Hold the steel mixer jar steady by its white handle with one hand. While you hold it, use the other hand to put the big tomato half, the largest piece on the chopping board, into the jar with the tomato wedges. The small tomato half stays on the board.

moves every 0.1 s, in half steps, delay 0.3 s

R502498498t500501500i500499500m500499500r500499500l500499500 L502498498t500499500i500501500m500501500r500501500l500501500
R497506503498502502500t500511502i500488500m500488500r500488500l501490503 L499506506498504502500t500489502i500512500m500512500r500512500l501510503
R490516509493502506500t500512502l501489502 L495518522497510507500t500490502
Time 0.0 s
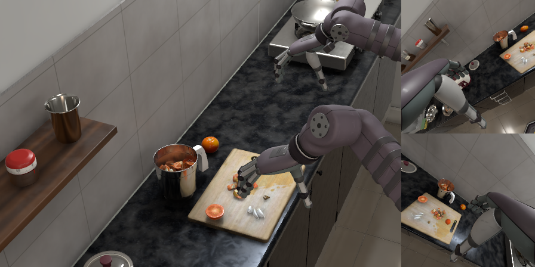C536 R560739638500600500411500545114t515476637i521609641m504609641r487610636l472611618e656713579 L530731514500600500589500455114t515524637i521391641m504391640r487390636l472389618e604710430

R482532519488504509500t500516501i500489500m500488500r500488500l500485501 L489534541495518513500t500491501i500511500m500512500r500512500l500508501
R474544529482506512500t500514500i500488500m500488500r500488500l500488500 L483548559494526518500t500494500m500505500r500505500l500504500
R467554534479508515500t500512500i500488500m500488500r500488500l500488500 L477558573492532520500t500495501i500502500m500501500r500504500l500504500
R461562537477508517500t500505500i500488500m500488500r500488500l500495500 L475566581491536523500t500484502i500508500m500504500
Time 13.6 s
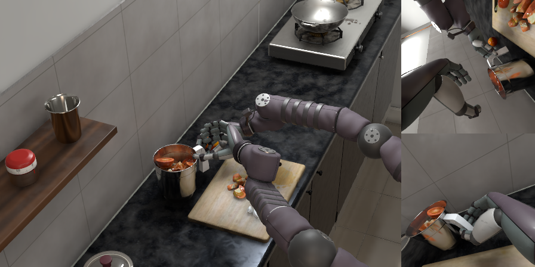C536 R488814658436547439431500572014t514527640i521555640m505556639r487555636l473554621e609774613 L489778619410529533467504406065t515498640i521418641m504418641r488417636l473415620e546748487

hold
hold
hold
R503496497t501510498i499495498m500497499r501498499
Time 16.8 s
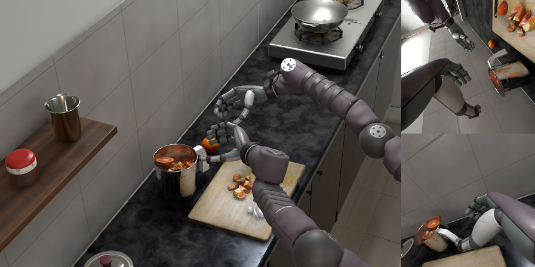C536 R508793677436547439431500573064t515502640i521582640m504581641r487582636l473585620e611774614 L493776614410529532467504406065t515498640i521418641m504418641r488417636l473415620e548743481

done
